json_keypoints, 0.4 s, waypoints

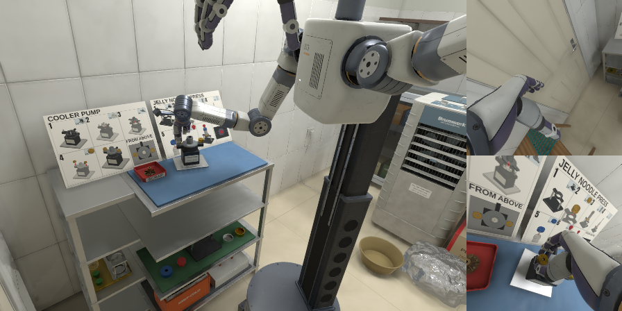R 512 -387 138, 0 1 -100, 3 -100 -1, 18, tips 19 31 124, 24 64 125, 6 63 124, -10 41 58, -21 40 53. L 443 401 646, 0 0 -100, -100 0 0, 96, tips 15 12 123, 21 -106 124, 4 -106 125, -13 -107 122, -28 -104 102. Camera 548 763 676, -22 -86 -47, -97 22 6
{"right": {"points": [511.9, -388.2, 257.6, 511.7, -368.0, 137.8, 512.8, -405.9, 137.4], "thumb": [18.9, 30.7, 123.8], "index": [23.7, 63.9, 124.9], "middle": [6.3, 63.4, 124.0], "ring": [-10.0, 40.5, 58.1], "little": [-21.1, 39.6, 53.2]}, "left": {"points": [442.8, 400.5, 765.9, 384.7, 400.6, 645.9, 500.7, 400.6, 645.9], "thumb": [15.0, 12.0, 123.1], "index": [21.1, -105.7, 124.2], "middle": [4.0, -106.2, 125.3], "ring": [-12.5, -106.9, 121.5], "little": [-28.1, -104.4, 102.2]}}

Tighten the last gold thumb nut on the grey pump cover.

{"right": {"points": [512.8, -387.1, 258.6, 518.9, -377.7, 138.6, 506.2, -396.6, 138.6], "thumb": [21.2, 44.4, 119.8], "index": [22.3, 57.5, 123.0], "middle": [6.2, 59.4, 123.1], "ring": [-10.4, 41.4, 56.7], "little": [-21.3, 41.0, 51.4]}, "left": {"points": [442.2, 400.2, 766.1, 384.2, 400.1, 646.1, 500.2, 400.2, 646.1]}}
